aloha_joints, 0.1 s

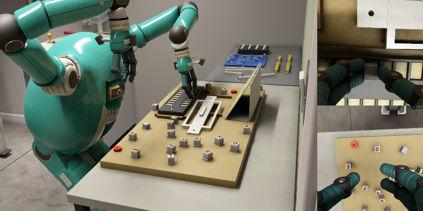R joints 28 127 34 117 136 -98 -41, 336 -283 238, 0 0 -100, 0 100 0, 27, tips 0 -23 145, 12 22 147, -12 22 147. L joints 134 66 -90 128 -83 77 -2, 427 108 71, 19 0 -98, -2 -100 0, 16, tips 0 18 146, 12 -16 146, -12 -15 146. Torso joints 378. Base. Camera 806 -1202 539, -34 87 -36, 94 35 -6
[2.331, 1.157, -1.576, 2.229, -1.448, 1.347, -0.035, 0.13, 0.000, 0.018, 0.146, 0.012, -0.016, 0.146, -0.012, -0.015, 0.146, 0.482, 2.220, 0.585, 2.038, 2.379, -1.708, -0.714, 0.22, 0.000, -0.023, 0.145, 0.012, 0.022, 0.147, -0.012, 0.022, 0.147, 0.378, 0.000, 0.000, 0.000]

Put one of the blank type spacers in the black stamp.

[2.331, 1.157, -1.577, 2.229, -1.449, 1.347, -0.035, 0.18, 0.000, 0.022, 0.146, 0.012, -0.020, 0.146, -0.012, -0.019, 0.146, 0.482, 2.220, 0.585, 2.038, 2.379, -1.708, -0.714, 0.22, 0.000, -0.023, 0.146, 0.012, 0.022, 0.147, -0.012, 0.022, 0.147, 0.378, 0.000, 0.000, 0.000]
